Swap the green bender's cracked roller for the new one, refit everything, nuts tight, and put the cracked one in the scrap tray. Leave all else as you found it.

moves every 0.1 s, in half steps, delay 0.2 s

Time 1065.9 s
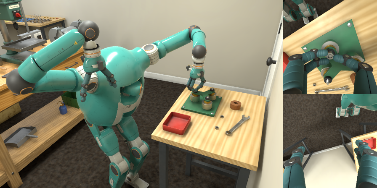C530 R451607446500600500568500573126t500425646i512574647m488574647e388585429 L568663536500600500591500541009t500516629i512488631m488492631e577600610

L502500502500616502500
L504500501500616500500e500496498
L504500499498614500500
L504500499498614500500
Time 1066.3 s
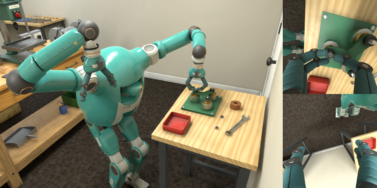C530 R451607446500600500568500573126t500425646i512574647m488574647e388585429 L567663536499600501590501457009t500516629i512488631m488492631e577602610

L506500499498616500500
L506500499498616500500
L506500497498614502500
L506500497498614502500e500498498
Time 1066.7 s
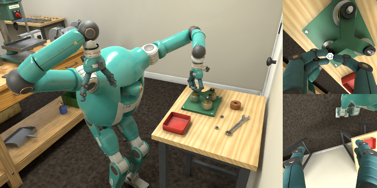C530 R451607446500600500568500573126t500425646i512574647m488574647e388585429 L567663536500600500526500403009t500516629i512488631m488491631e577601610

L505500495498616500500
L505500495498616500500
L503500495498616502500
L503500493498616502500
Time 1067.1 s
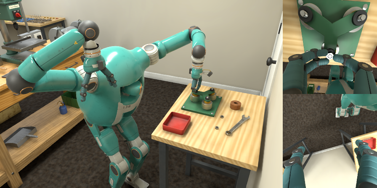C530 R451607447500600500568500573126t500425646i512574647m488574647e388585429 L567663536500600501444501417009t500516629i512488631m488491631e577602610

L503500493498616502500
L501500494498614502500e500496502
L501500494498614502500
L499500494498608502500
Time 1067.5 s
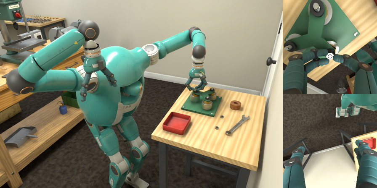C530 R451607447500600500568500573126t500425646i512574647m488574647e388585429 L568664536500600501401500489009t500516629i512488631m488492631e577603610

L499500494498568502500
L499500494498526500500
hold
Li500509495
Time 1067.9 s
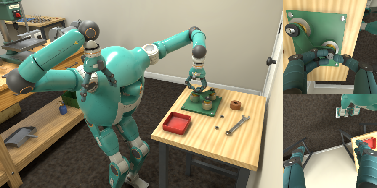C530 R451607447499600500568500573126t500425646i512574647m488574647e388584429 L568664536500600500413500549009t500516630i512488631m488492631e577602610

L497500494500504500500
L497500494500528500500
L497500494498554500500
L497500496498566502500
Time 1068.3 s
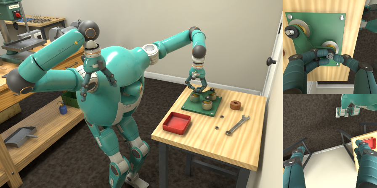C530 R451607447499600500568500573126t500425646i512574647m488574647e388584429 L568664536500600500415500553009t500516630i512488631m488492631e577603610

L497500496500564502500
L497500496500540500500
L497498496500516500500
hold
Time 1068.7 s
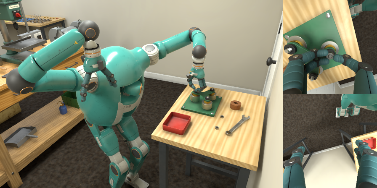C530 R451607446500600500568500573126t500425646i512574647m488574647e388584429 L568664536500600500447500585009t500516630i512488631m488492630e577603610

hold
L497498496498528500500
L498498498498556500500e498496500
L498498498498568500500
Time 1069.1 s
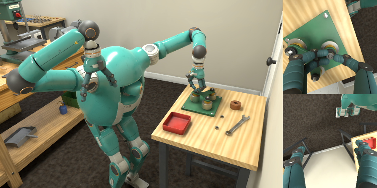C530 R451607446499600500568500573126t500425646i512574647m488574647e388584429 L568664536500600500452500588009t500516630i512488631m488492630e578603610

L498498498500566500500i500510494m500507496
L498498498500540500500
L498498498500514500500
hold
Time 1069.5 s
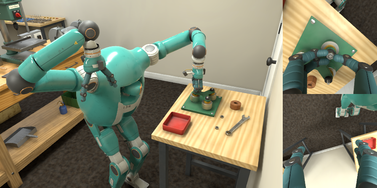C530 R451607446499600500568500573126t500425646i512574647m488574647e388585429 L568664536500600500497500600009t500516630i512488631m488492630e577603610

hold
L498500500500496500500t500494497i500507495m500505497
L498500500500484500500t500498499i500503499m500502499
L498498500500444500500t500501500i500499500m500499500
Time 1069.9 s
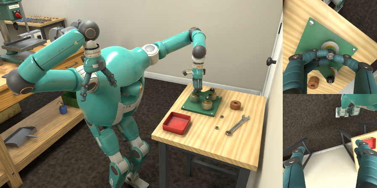C530 R451607446500600500568500573126t500425646i512574647m488574647e388585429 L568664536500600500499500600009t500516630i512488631m488492631e578603610

L498500498500404500500t500502500i500498500m500498500
L498500498500384498500t500504500i500496500m500497500e499496496
L498500498502380498500t500504500i500495500m500495500
L500500500502380498500t500505500i500495500m500491500
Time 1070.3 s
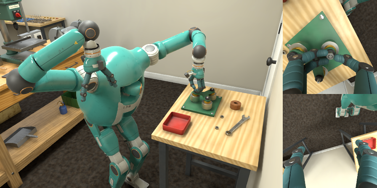C530 R451607446500600500568500573126t500425646i512574647m488574647e388585429 L568664536500600500452500588012t500518630i512487631m488490631e577603610

L500500500500382498500t500500499i500496500m500490499
L500500500500382498500m500494500e498494498
L500500500500382498500t500498500m500499500
L502498500500382498500
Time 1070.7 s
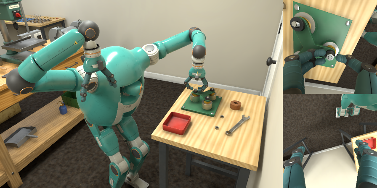C530 R451607446499600500568500573126t500425646i512574647m488574647e388584429 L568663536500600500402500518023t500522630i512482631m488481631e577603610

L502500500500382500500
L500500500502380500500
L500500500502380498500e500494498
L500500500502382498500
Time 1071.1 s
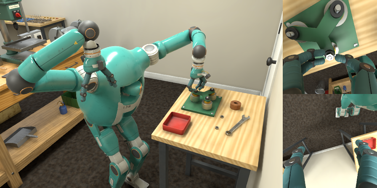C530 R451607446500600500568500573126t500425646i512574647m488574647e388585429 L568663536500600500424500435022t500520630i512481631m488481631e577602610

L500500500500382498500
L500500500500382498500
L500500500502382498500
L500500500502382500500e499494496
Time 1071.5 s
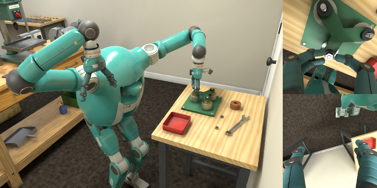C530 R451607446500600500568500573126t500425646i512574647m488574647e388584429 L568664536500600500503500400022t500520630i512481631m488481631e577602610

L500500500500382498500
L500500500500382498500
L500500502502382498500
L500500500502380500500
